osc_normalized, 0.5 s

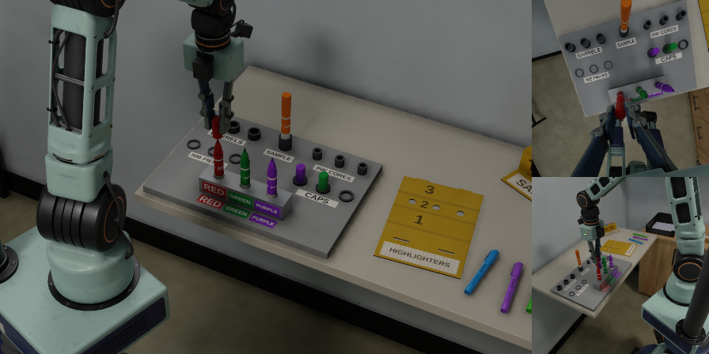R 421 128 203, 1 0 -100, 32 -95 0, 19. Base. Camera -453 -878 1270, 52 52 -67, 71 -70 0

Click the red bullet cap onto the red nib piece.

[0.000, 0.001, -0.182, 0.000, 0.000, 0.000, 0.88, 0.000, 0.000, 0.000]
